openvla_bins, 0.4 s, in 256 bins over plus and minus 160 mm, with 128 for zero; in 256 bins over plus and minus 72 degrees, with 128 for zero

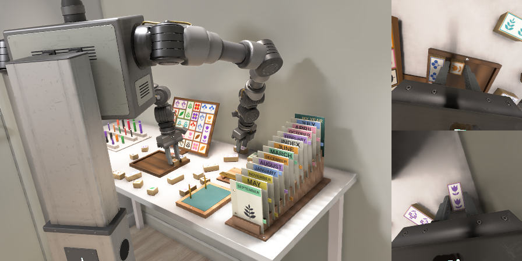R 207 75 1596, -5 74 67, 74 -41 52, 31. L -95 126 1530, 18 95 26, -68 31 -66, 34. Base. Camera 1452, -11 -94 -33

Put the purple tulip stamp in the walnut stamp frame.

126 116 124 128 128 128 51 128 121 126 143 129 114 79 128 128 128
